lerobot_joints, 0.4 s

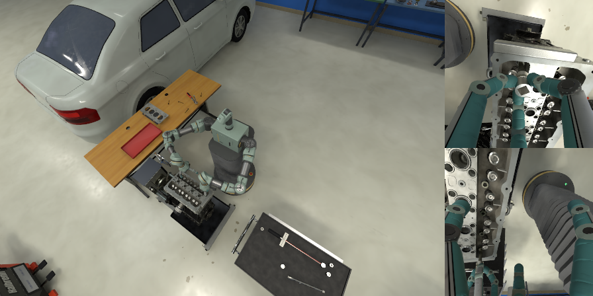R joints 95 37 -84 102 145 -120 -58, 464 -158 1025, -13 9 -99, -96 26 14, 142, tips 0 -82 146, 71 41 147, -71 41 147. L joints 82 21 -76 102 116 -124 -23, 523 62 964, 20 0 -98, 78 61 16, 15, tips 0 22 146, 11 -4 145, -11 -7 145. Torso joints 361. Base. Camera 750 552 2515, -37 -34 -87, -56 82 -9
{"right_j1.pos": 95.2, "right_j2.pos": 37.4, "right_j3.pos": -83.5, "right_j4.pos": 102.1, "right_j5.pos": 145.2, "right_j6.pos": -119.6, "right_j7.pos": -57.6, "right_grip.pos": 100, "right_thumb_x.pos": 0.0, "right_thumb_y.pos": -81.6, "right_thumb_z.pos": 146.5, "right_index_x.pos": 71.1, "right_index_y.pos": 40.8, "right_index_z.pos": 147.1, "right_middle_x.pos": -71.3, "right_middle_y.pos": 41.2, "right_middle_z.pos": 147.0, "left_j1.pos": 81.7, "left_j2.pos": 21.4, "left_j3.pos": -75.9, "left_j4.pos": 101.6, "left_j5.pos": 116.4, "left_j6.pos": -124.4, "left_j7.pos": -22.6, "left_grip.pos": 10, "left_thumb_x.pos": 0.0, "left_thumb_y.pos": 21.5, "left_thumb_z.pos": 145.9, "left_index_x.pos": 10.8, "left_index_y.pos": -4.1, "left_index_z.pos": 145.0, "left_middle_x.pos": -10.6, "left_middle_y.pos": -7.1, "left_middle_z.pos": 145.1, "t1.pos": 361.3, "forward.pos": 0.0, "left.pos": 0.0, "turn_left.pos": 0.0}

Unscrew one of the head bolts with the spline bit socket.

{"right_j1.pos": 95.4, "right_j2.pos": 37.4, "right_j3.pos": -83.5, "right_j4.pos": 102.2, "right_j5.pos": 145.3, "right_j6.pos": -119.6, "right_j7.pos": -57.5, "right_grip.pos": 100, "right_thumb_x.pos": 0.0, "right_thumb_y.pos": -82.5, "right_thumb_z.pos": 146.5, "right_index_x.pos": 70.3, "right_index_y.pos": 40.5, "right_index_z.pos": 147.1, "right_middle_x.pos": -71.2, "right_middle_y.pos": 41.2, "right_middle_z.pos": 147.0, "left_j1.pos": 82.0, "left_j2.pos": 21.5, "left_j3.pos": -76.4, "left_j4.pos": 101.4, "left_j5.pos": 116.0, "left_j6.pos": -123.8, "left_j7.pos": -14.9, "left_grip.pos": 17, "left_thumb_x.pos": -1.0, "left_thumb_y.pos": -16.7, "left_thumb_z.pos": 118.4, "left_index_x.pos": -7.2, "left_index_y.pos": 18.0, "left_index_z.pos": 127.0, "left_middle_x.pos": 12.6, "left_middle_y.pos": 21.1, "left_middle_z.pos": 120.8, "t1.pos": 360.7, "forward.pos": 0.0, "left.pos": -0.2, "turn_left.pos": 0.0}
